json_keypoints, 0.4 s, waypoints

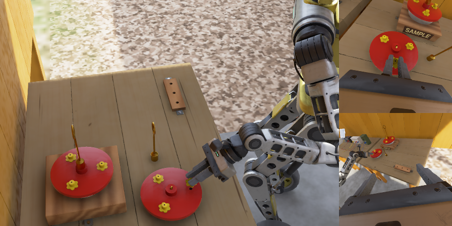R 341 -82 357, 42 78 -47, 87 -49 -4, 110. L 326 562 79, 69 38 -62, 48 -87 0, 14. Base. Camera 214 1278 1022, 18 -70 -69, -97 -25 0
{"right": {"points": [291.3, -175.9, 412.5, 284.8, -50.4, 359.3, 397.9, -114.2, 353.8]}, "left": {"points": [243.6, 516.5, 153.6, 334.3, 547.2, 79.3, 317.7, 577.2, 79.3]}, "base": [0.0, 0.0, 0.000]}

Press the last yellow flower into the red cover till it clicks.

{"right": {"points": [290.4, -176.6, 412.9, 284.0, -51.1, 359.7, 397.1, -114.9, 354.3]}, "left": {"points": [242.4, 520.9, 139.7, 329.9, 557.2, 65.4, 320.1, 575.0, 65.3]}, "base": [-0.1, 0.0, 0.000]}
